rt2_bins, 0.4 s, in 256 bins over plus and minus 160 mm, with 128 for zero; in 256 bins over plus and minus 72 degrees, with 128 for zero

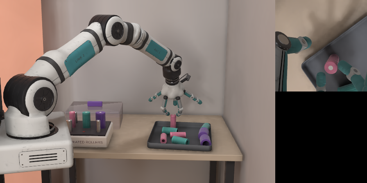R 669 504 92, 19 38 -91, -42 -80 -42, 61, tips 0 -39 147, 113 -37 129, 23 31 147, -23 31 147, -113 -37 129. Base. Camera 84 -1135 554, 24 95 -22, 97 -25 0

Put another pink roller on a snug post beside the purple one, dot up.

0 128 128 114 128 128 128 168 128 132 127 127 128 129 126 126 127 130 126 127 129 128 129 128 128 128
